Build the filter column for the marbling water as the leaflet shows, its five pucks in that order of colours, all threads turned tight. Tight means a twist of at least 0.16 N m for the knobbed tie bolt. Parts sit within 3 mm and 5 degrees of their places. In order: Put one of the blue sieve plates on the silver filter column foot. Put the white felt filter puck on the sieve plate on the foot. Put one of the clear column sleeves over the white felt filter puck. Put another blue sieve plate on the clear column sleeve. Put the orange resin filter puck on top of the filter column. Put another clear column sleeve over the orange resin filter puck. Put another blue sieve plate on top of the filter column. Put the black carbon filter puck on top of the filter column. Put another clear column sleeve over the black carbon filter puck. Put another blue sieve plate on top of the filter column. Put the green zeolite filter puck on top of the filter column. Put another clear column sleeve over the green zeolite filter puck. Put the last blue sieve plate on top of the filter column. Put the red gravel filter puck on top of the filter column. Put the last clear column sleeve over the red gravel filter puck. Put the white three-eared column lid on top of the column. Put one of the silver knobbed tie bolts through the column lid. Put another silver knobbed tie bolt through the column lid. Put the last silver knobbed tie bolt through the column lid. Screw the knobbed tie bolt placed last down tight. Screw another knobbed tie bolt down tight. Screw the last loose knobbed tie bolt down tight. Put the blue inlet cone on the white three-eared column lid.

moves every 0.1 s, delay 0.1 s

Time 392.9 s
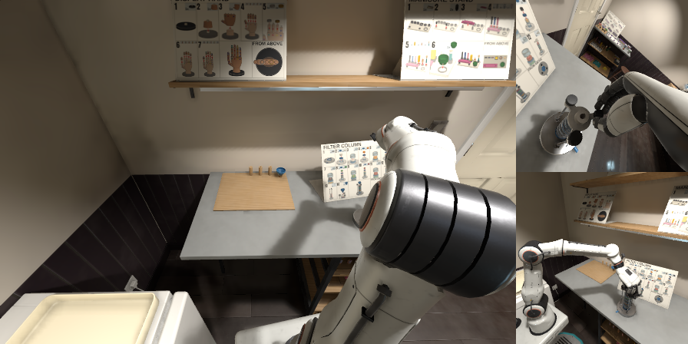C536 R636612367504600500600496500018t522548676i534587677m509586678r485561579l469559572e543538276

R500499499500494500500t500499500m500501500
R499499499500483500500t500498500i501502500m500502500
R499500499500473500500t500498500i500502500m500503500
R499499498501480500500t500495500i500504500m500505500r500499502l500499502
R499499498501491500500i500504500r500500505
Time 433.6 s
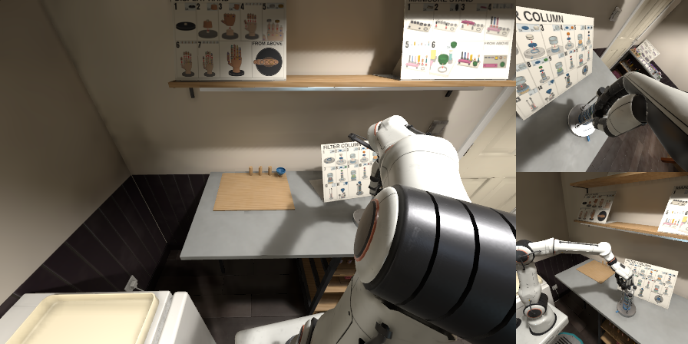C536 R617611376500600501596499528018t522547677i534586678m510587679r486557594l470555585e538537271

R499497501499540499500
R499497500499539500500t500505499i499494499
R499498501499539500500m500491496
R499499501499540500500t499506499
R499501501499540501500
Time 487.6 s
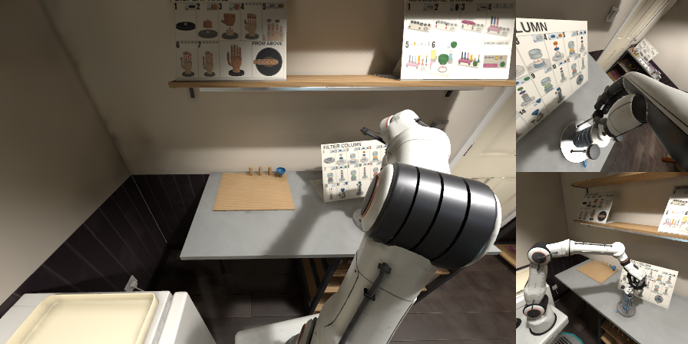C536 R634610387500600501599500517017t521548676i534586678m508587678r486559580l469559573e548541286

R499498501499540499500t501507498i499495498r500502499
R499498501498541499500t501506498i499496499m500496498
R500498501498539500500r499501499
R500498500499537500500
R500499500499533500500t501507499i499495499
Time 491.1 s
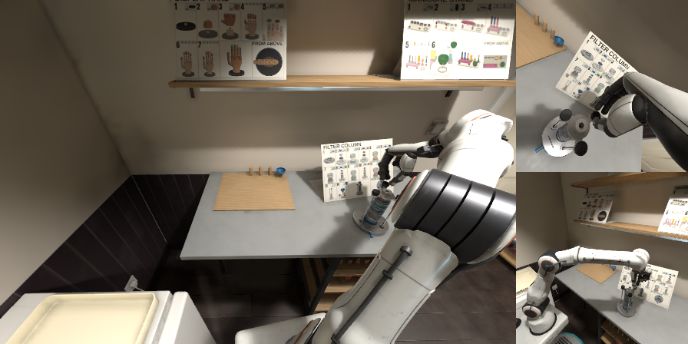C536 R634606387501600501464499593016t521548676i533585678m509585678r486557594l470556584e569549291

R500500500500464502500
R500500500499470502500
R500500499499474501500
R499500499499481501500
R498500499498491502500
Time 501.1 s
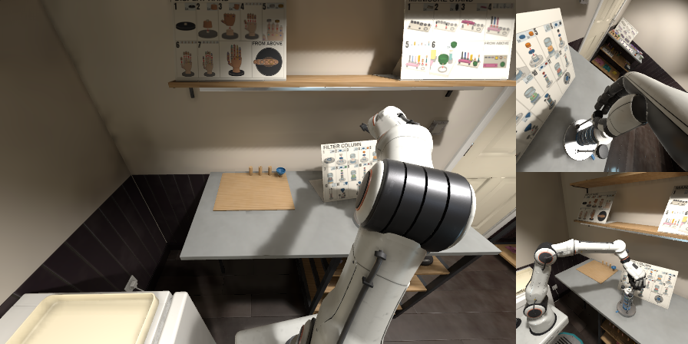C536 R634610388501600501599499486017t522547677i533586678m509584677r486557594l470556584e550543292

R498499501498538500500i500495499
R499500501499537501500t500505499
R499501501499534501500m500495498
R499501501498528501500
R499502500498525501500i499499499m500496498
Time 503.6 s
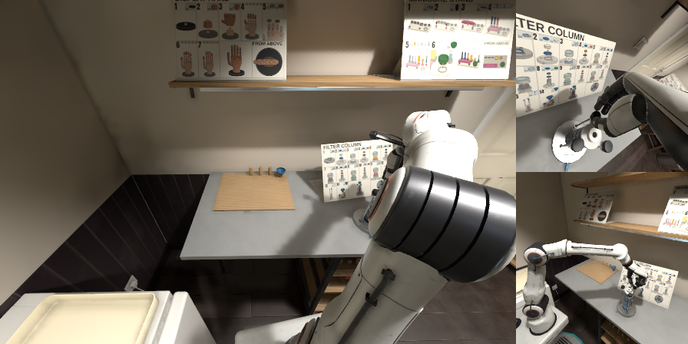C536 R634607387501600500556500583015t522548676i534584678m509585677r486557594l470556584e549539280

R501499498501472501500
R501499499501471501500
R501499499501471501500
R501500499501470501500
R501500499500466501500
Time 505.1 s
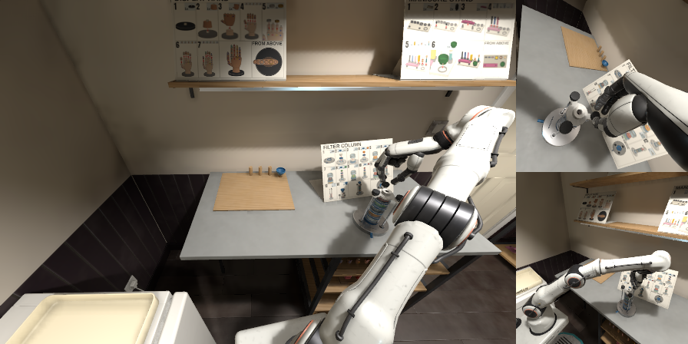C536 R635607387500600501424499565015t522548676i534584678m509585677r486557594l470556584e586568305

hold
hold
R498506498
R498512498500502500500
R498508499500511500500
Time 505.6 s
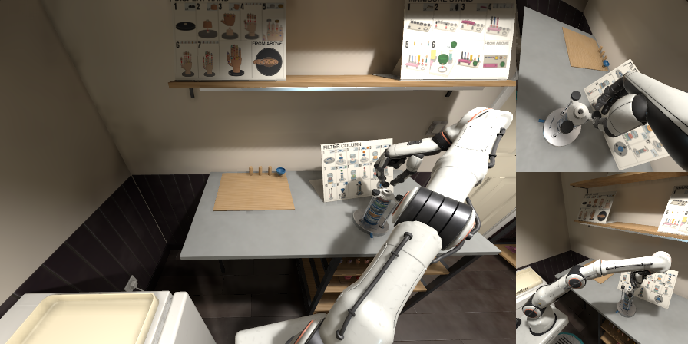C536 R634609388499600501426498567014t521548676i534584678m509582675r486557594l470556584e586568304

R500506498500522500500m500503503
R501506497500527500500
R500506497500532499500m500505504
R500506497500537499500m501505504
R500506497500539499500m501506505
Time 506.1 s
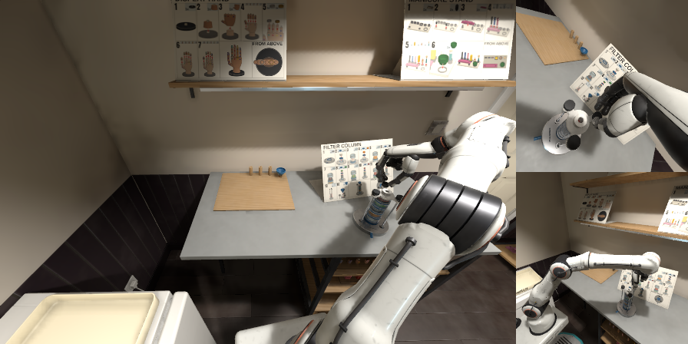C536 R634608388498600501468498595014t522548676i534584678m509583676r486557594l470556584e571550292

R500506497500539499500m501506505
R499507497500536498500
R499507498499534498500m500506504
R499508498499532499500
R499508499499529499500
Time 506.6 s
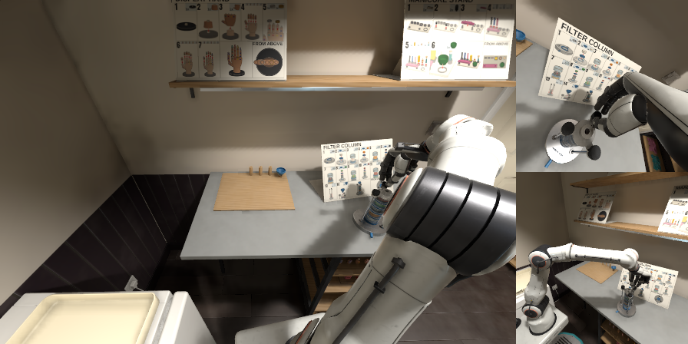C536 R634608388500600502538498592015t522548676i534584678m509585677r486557594l470556584e554541281

R498508499499527500500m500506504
R498508499499527500500
R499508499498527500500
R499508499498527500500
R499508499498528500500
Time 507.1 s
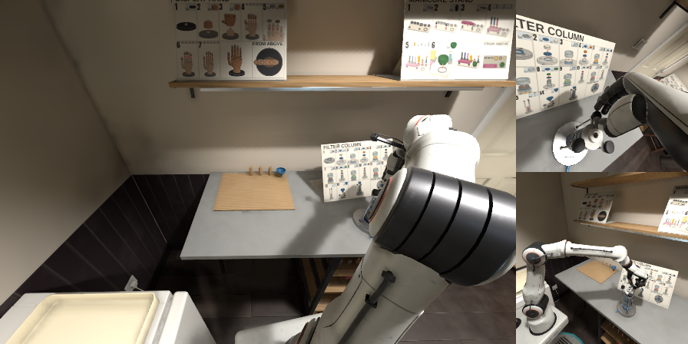C536 R634608388501600502575498566015t522548676i534584678m509585678r486557594l470556584e548539280

R499508500499530500500
R499508500499533501500
R499508500498536501500
R499508500498539501500
R499508500498540501500m500506503
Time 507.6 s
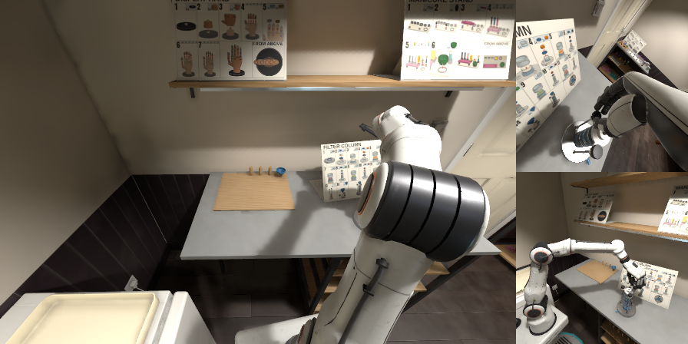C536 R634608388502600502600498500015t522548676i534584678m509585678r486557594l470556584e549542289

R500508500498541501500
R500508500498540502500
R500507500498537502500
R500507500499533502500
R500507499499529502500m500507503
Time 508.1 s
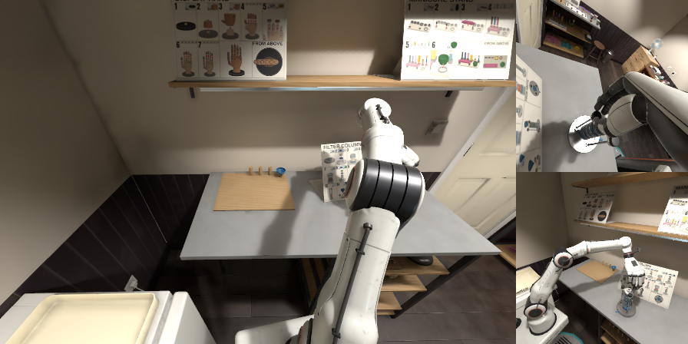C536 R634608388503600501581498441015t522548676i534584678m509585678r486557594l470556584e557555310

R500507499499525502500
R500505499499521502500
R499499499499512502500
R500493499499501501500m499500500
R499491497500490501500m500495498
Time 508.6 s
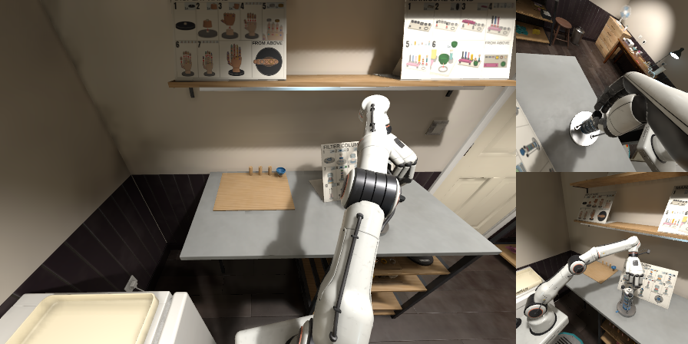C536 R634608388501600499561498421018t522548676i534584678m509591681r486557594l470556584e564567321

R499496497500483501500m500495497
R498498498500480500500
R498499499501477500500
R498498499501471500500m500499500
R499498498501466499500
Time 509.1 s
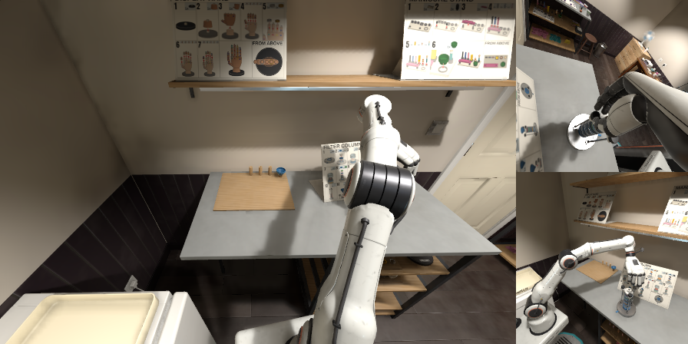C536 R634607388500600498591499458016t522548676i534584678m509585678r486557594l470556584e557553308

R498498498502462499500
R498498497502461500500
R498498497502460500500
R499498498502461500500
R499498498502462500500
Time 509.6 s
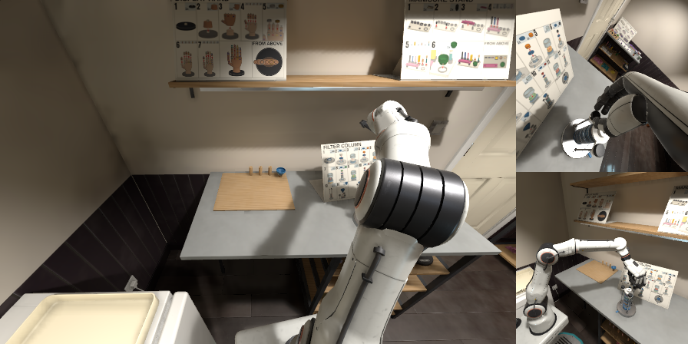C536 R634607388500600498597500523015t522548676i534584678m509585678r486557594l470556584e549541287

R500498498503465500500
R500499498503468500500
R500499498502471500500
R501498498502472500500
R501498498502473500500
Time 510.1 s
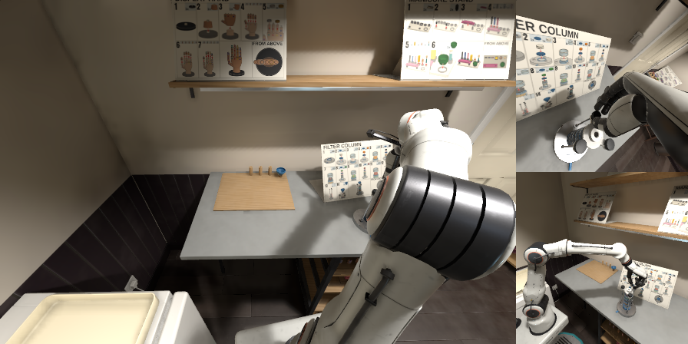C536 R634607387501600499562500578015t522548676i534584678m509585678r486557594l470556584e549539280

R501499498502473500500
R501499499501473501500
R501500499501471501500
R501500499501470501500
R500500499501469502500
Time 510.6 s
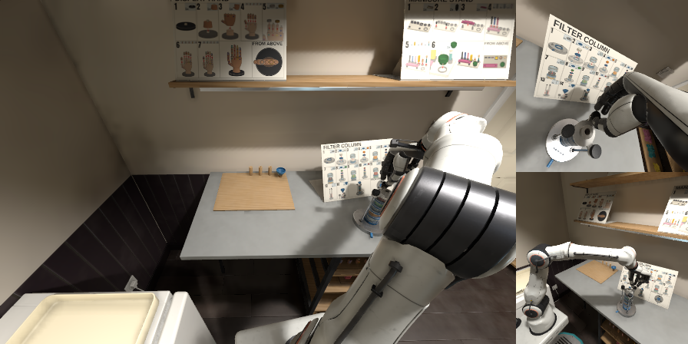C536 R634607387502600500519499598015t522548676i534584678m509585678r486557594l470556584e556542283

R500499500500465502500
R501500500500463501500
R501500500500461502500
R501500499499463502500
R500500500499467502500
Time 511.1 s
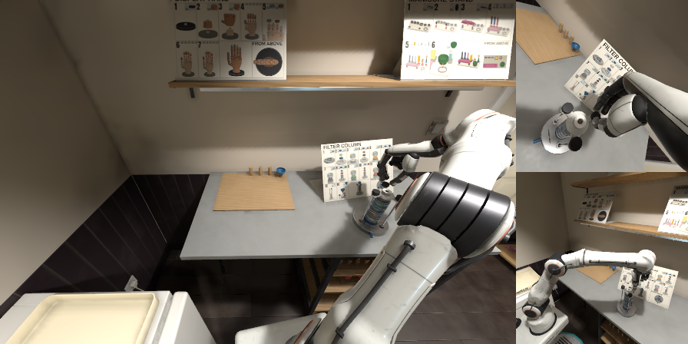C536 R635607387501600501447499585015t522548676i534584678m509585678r486557594l470556584e574553295

R499500500499471502500
R499500500499476502500
R499500500499485502500
R498500499499494501500
hold
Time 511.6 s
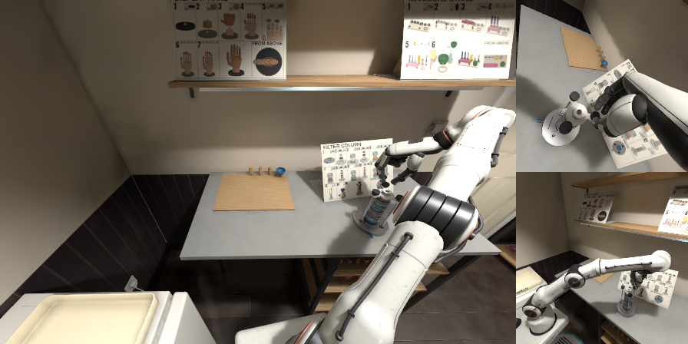C536 R635607387500600502424499565015t522548676i534584678m509585678r486557594l470556584e586568305

R498500498499500501500
hold
hold
R499505499
R499511499500502500500
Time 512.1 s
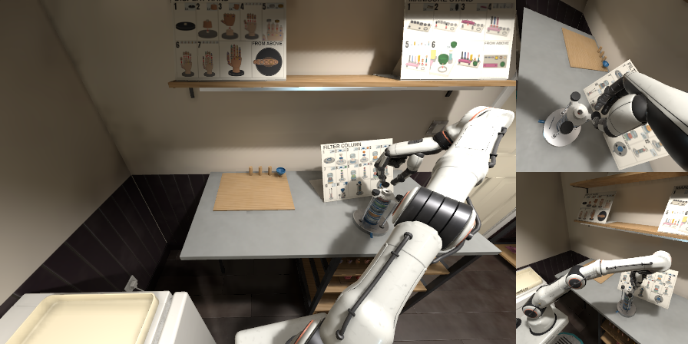C536 R635608387499600501424499565015t522548676i534584678m509585678r486557594l470556584e587569305

R499508499500511500500
R499502499500520499500
R499501498501526499500
R499501498501531499500
R499500498501536499500
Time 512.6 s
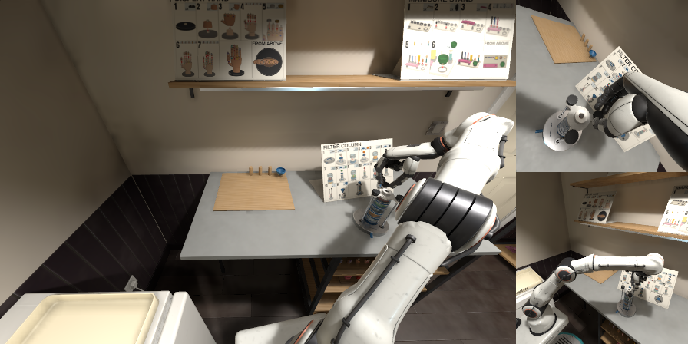C536 R634611387498600499460500592019t521546677i534585678m509587678r486557594l470556584e575554295

R499499498501538499500t500503500
R498498498502539498500
R498498498502537498500i499499499m500497499
R498498498501533498500t501503499
R498498499501531498500m500496499
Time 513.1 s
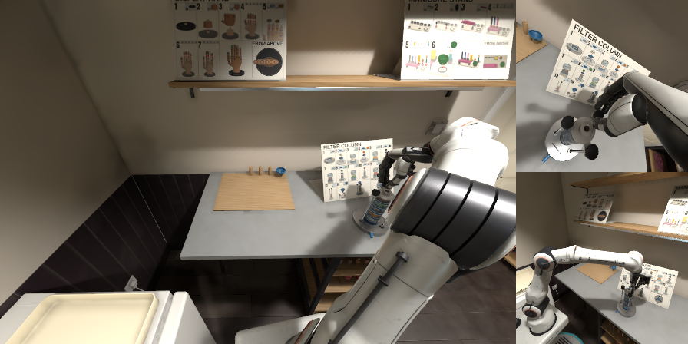C536 R634611387498600501526500596019t521547677i534586678m509587679r486557594l470556584e557542283

R498498499501529498500t501503499
R498498499500528498500t502503499i500498499m500495498
R498498499500527498500i500497499
R498498499500527498500m500494497
R498498499500527499500m500494498
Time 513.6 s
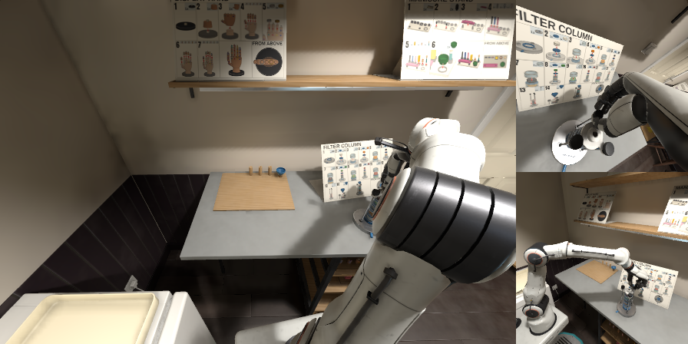C536 R634611387500600501567499574018t522547677i534587678m509587679r486557594l470556584e549539280

R498498500499527499500i499496500
R498498500499530499500m499493498
R498498500499533499500m499493497
R498498500499536499500t500504500i499496499
R498498500499539499500m500493497
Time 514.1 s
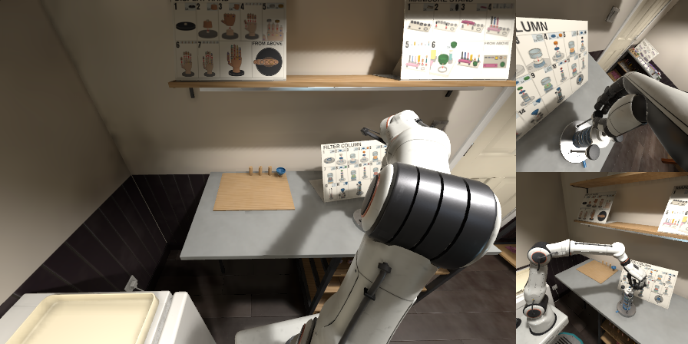C536 R634611387500600501597500524018t522547677i534586679m509586678r486557594l470556584e548541286

R498499501499540499500t500504499i499495498m500493497
R498499501498539500500
R499499501498540500500
R499500501499538500500t500505499
R499501501499534500500
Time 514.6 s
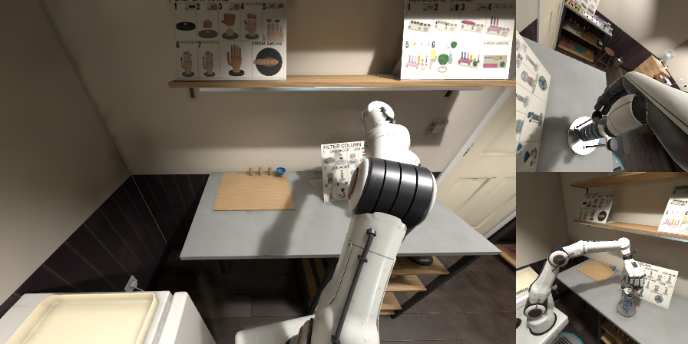C536 R634610388502600501588499452015t521547677i533583677m509584677r486557594l470556584e556551306

R499501501498528501500m500496498
R499501500499525501500i500499500
R500500500499522501500t502504499m500496498
R499495500500513501500
R499490500500502501500i500501500
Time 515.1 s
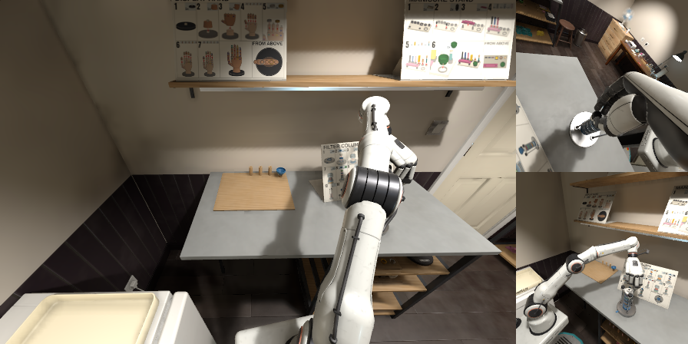C536 R634609388502600500560499420012t522551676i533582677m509585678r486557594l470556584e564567321

R499490498499491501500t501500499i500502500
R499496498499483501500t500497501i500502501m500501501
R499499498500479500500t499496501m500504502
R498498498501477500500m500504502
R498498499501472500500
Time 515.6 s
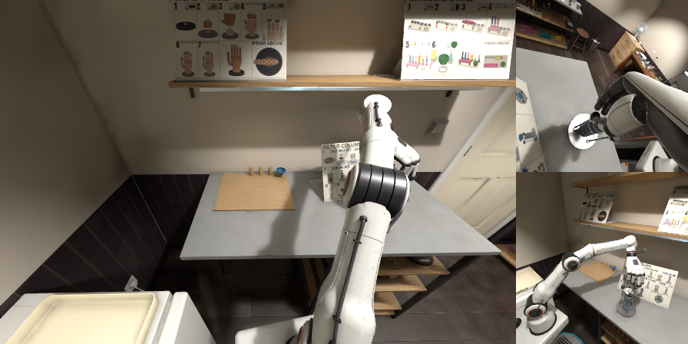C536 R634607388500600498581499442015t522548677i533585678m509584678r486557594l470556584e559556312

R498497498502467499500
R498497498502462499500
R498497497502461500500
R498498498502460500500
R499498497502459500500
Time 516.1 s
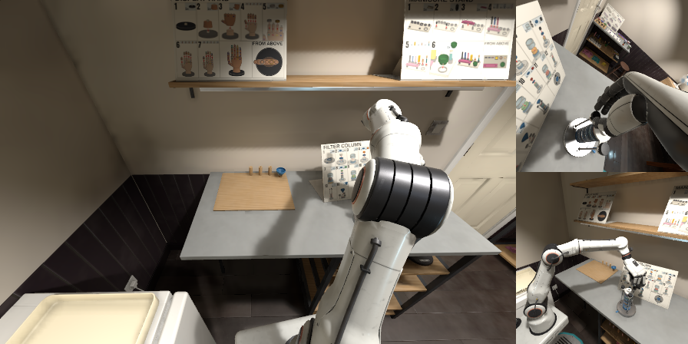C536 R634607388500600498599500514015t521548677i533585678m509585678r486557594l470556584e550543291

R499498497502462499500
R500498497502465499500
R500498498502468500500
R501498498502470501500
R501498498502472500500
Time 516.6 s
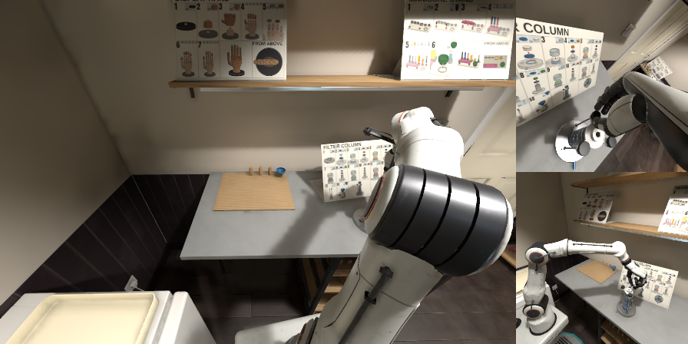C536 R634607387501600499571500570015t521548677i533584678m509585678r486557594l470556584e548539281

R501498498502473500500
R501498498502472501500
R501499499502472501500
R501500499501472501500
R501499499501470501500
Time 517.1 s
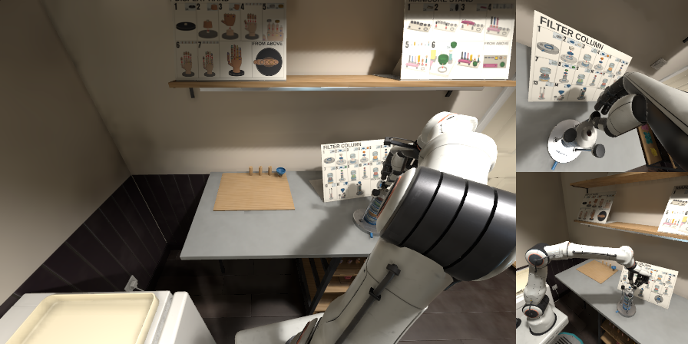C536 R634607387501600500531500595015t521548677i533584678m509585678r486557594l470556584e554541282

R501499499501469501500
R500499499501466501500
R500500499500463502500
R501500500500462502500
R501500500499463502500
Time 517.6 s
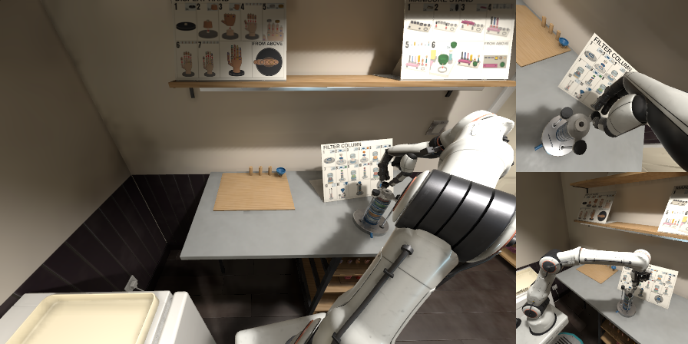C536 R634607387501600501466499594016t521548677i533584678m509585678r486557594l470556584e570550291

R500499500499466502500
R500500500499472502500
R499500499499475501500
R499500499499484501500
R499500500499493502500
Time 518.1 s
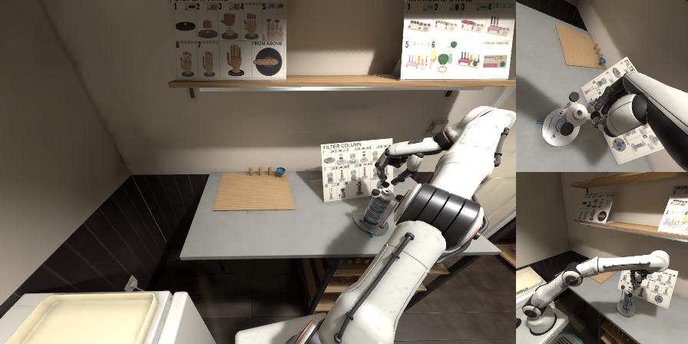C536 R635607387500600502426499567016t521548677i533584678m509585678r486557594l470556584e585567304

hold
R498500499
hold
hold
R499506498
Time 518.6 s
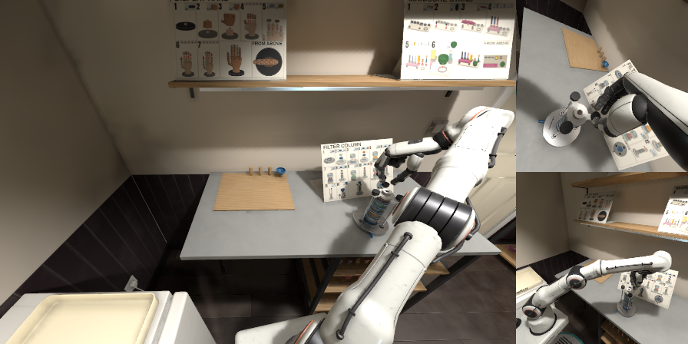C536 R635607387499600501424499565016t521548677i533584678m509585678r486557594l470556584e587569305

R499511498500502500500
R499508499500511500500
R500503498500520499500
R499502498500526499500
R499501498501531499500
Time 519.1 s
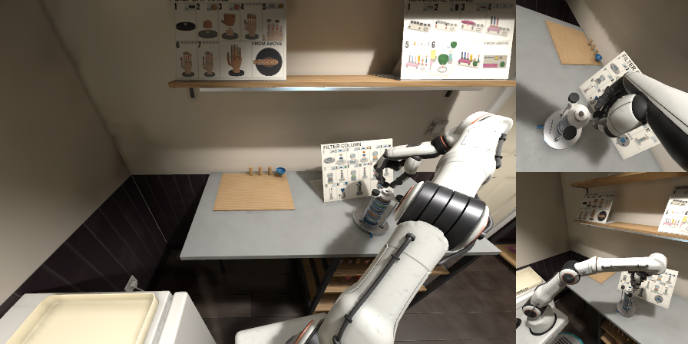C536 R634610387498600500444499583018t521546677i533585679m509586678r486557594l470556584e579558298

R499500498501535499500t501502499i500500499
R499498497501538498500t501503499
R498498498501539498500m500497499
R498498498502536498500t501503500
R498498498502534498500t501503500i500498500
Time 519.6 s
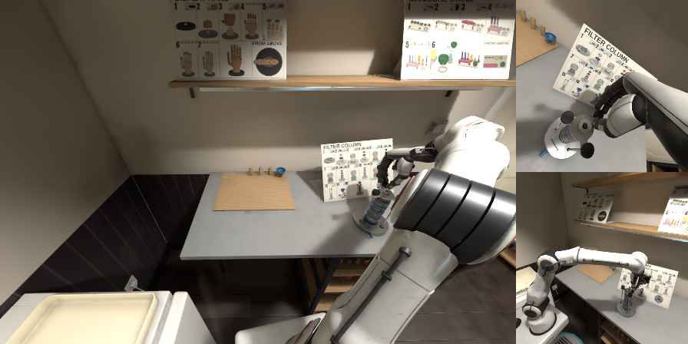C536 R634611387498600500508500600019t521547677i534587678m509587679r486557594l470556584e560544285

R498498498501531498500
R498498499500529498500i500497499m499495498
R498498499500528498500t502502500
R498498499500527498500i499496499m499494498
R498498499500526498500t501503499m500494497
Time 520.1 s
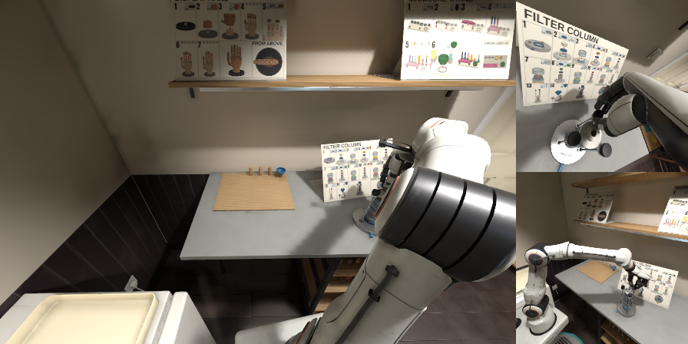C536 R634611387499600501563500578018t522548677i534587678m508587679r486557594l470556584e550539280

R498498500500527498500m500494497
R498498500500528499500m500494497
R498498500499530499500i499496499m500494498
R498498500499533499500
R498498500499536499500i499495499m500493498
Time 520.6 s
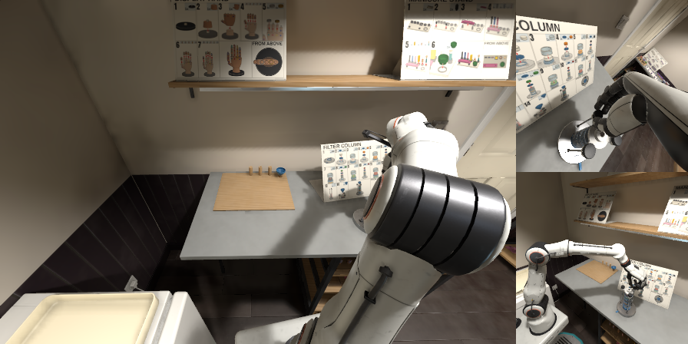C536 R634611387500600501593500537018t522547677i534586678m509586678r486557594l470556584e548540283

R498498500499538499500t500504499
R498498501499540499500i499495498m500493497
R498498501499540500500i499495498
R499499501498539500500
R499500501498538500500
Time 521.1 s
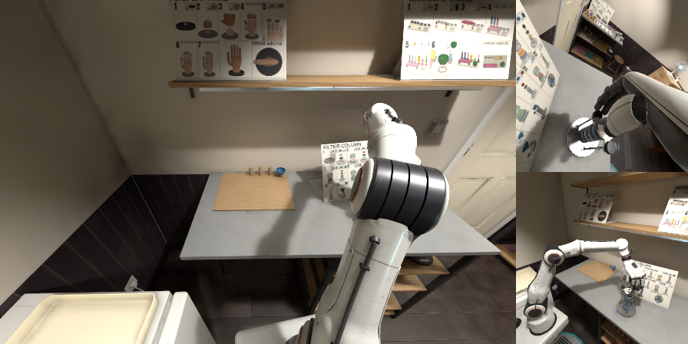C536 R634610388502600501591499458014t520548677i533583677m509583677r486557594l470556584e554548301

R499502501499534501500t501504499
R499502501499529501500i499499500m500497498
R500502500499525501500
R499500500499522501500t502503499i499500500
R499495500499513501500i500501500m500497499
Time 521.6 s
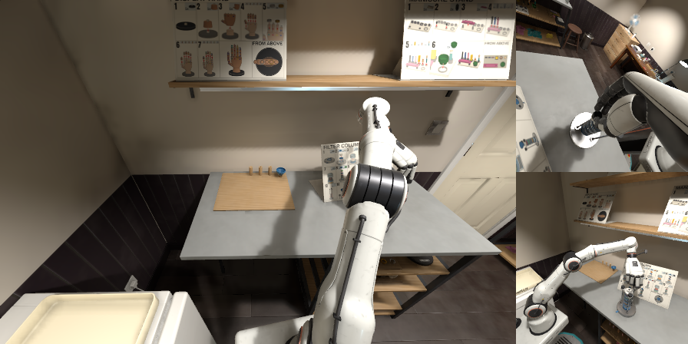C536 R634609388502600500561499421012t522550676i532582677m509584677r486557594l470556584e563564319

R499490500499502501500
R499491498499491501500t500499501i501502501
R499496498500483501500t499497501m500501501
R498498498501480500500m500503502
R498498499501477500500m500503501
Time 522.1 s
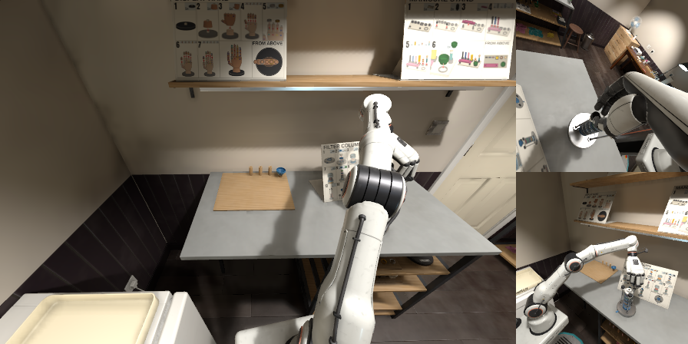C536 R634607388500600499578499437015t521548676i533585678m509584678r486557594l470556584e560559315

R498498499501471500500
R498498498501466499500m500501500
R498497497502464499500
R498497497502462500500
R499498497502462500500
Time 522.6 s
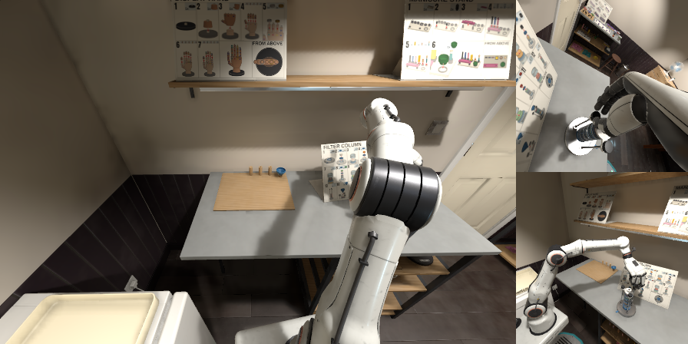C536 R634607388500600498600500498015t521548676i533585678m509585678r486557594l470556584e552545295

R499498497502461499500
R499498498502462499500
R499498498502464500500
R500498498502467500500
R501498497502470500500
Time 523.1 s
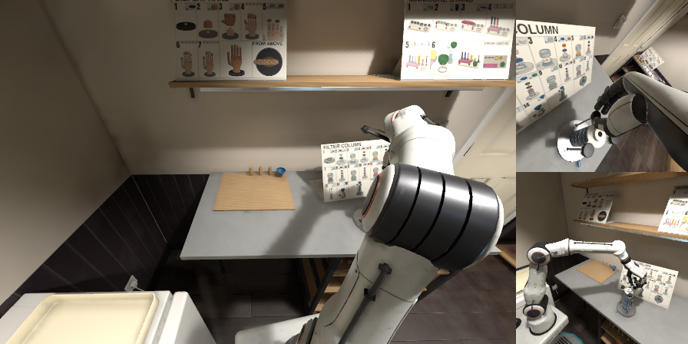C536 R634607388501600499582500557015t521548676i533585678m509585678r486557594l470556584e548539281

R501498497502472500500
R501499498502473500500
R501499499502473501500
R501499499501473501500
R501499499501472501500
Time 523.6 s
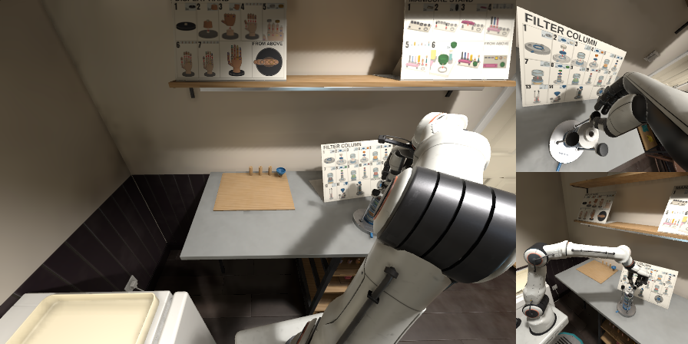C536 R634607387501600500538500593015t521548676i533585678m509585678r486557594l470556584e552540281

R500499499501475501500
R500499499501485501500
R500499499501494501500
hold
hold
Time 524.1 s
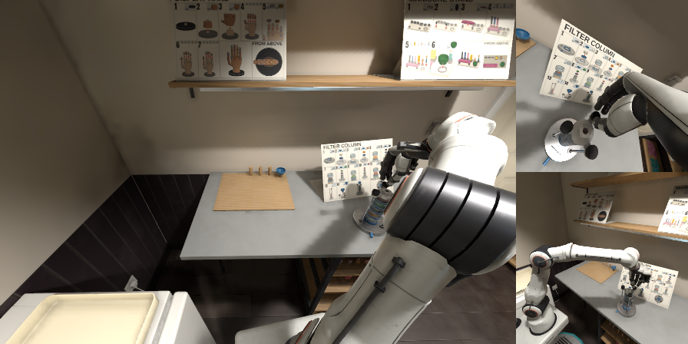C536 R634607387501600501519499598015t521548676i533585678m509585678r486557594l470556584e557542283

hold
R499506499
R499512499500502500500
R499510499500512500500
R498507499500523500500
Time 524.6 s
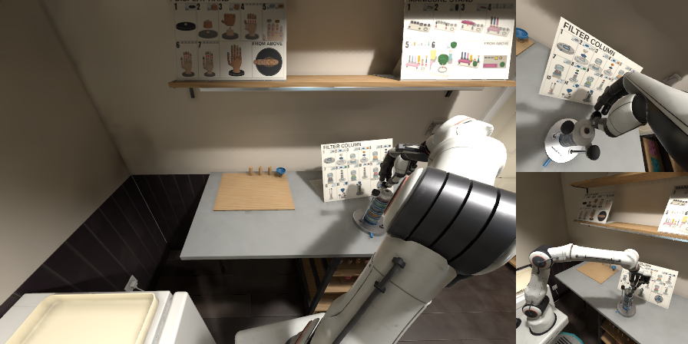C536 R634609387500600502526498596014t521548676i533585678m509583676r486557594l470556584e555541282

R498506499499527500500m500503503
R498506499499528500500
R498506499499527500500m500504503
R498506499499527500500m500504504
R498506500499527500500m500505504
